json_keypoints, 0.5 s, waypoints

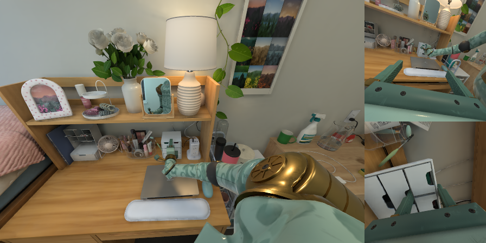R 589 -491 141, 70 -71 -1, 1 0 100, 57. L 289 92 237, 48 -88 -7, -88 -48 6, 110. Camera 104 -67 712, 57 -63 -52, -74 -67 0
{"right": {"points": [504.1, -405.7, 141.9, 588.5, -490.6, 102.4, 589.0, -491.0, 179.5]}, "left": {"points": [232.3, 197.0, 245.7, 232.6, 60.6, 240.7, 346.4, 123.1, 233.5]}}

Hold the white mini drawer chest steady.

{"right": {"points": [498.2, -403.4, 159.1, 582.8, -488.8, 126.4, 582.5, -488.5, 193.3]}, "left": {"points": [231.4, 197.4, 246.0, 231.7, 61.0, 241.0, 345.5, 123.5, 233.9]}}
